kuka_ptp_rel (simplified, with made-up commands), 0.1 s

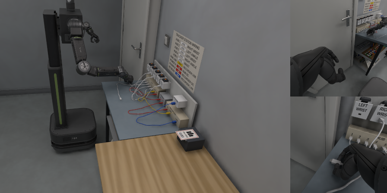R joints 0 36 -10 90 62 -45 6, 484 -260 11, -1 50 -87, 100 1 0, 3, tips 14 27 90, 16 48 92, 6 38 53, -8 35 48, -18 35 43. L joints -51 40 45 131 95 -67 -9, 271 317 181, -14 -51 -85, -96 26 0, 11, tips 14 -23 90, 14 -56 91, 5 -36 62, -9 -34 56, -18 -33 50. Torso joints 781. Base. Camera 4 -1889 843, 32 81 -49, 94 -32 10

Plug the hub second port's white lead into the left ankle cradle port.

R: PTP_REL {A1 -0.43, A2 -5.15, A3 3.43, A4 3.37, A5 -11.65, A6 -3.36, A7 9.81}
R: GRIP(0.0)
R: SET_thumb({thumb_x 1.0, thumb_y 2.0, thumb_z -0.9})
R: SET_index({index_x 0.7, index_y -2.0, index_z -1.0})
R: SET_little({little_x -0.5, little_y 1.6, little_z -1.3})
L: GRIP(10.4)
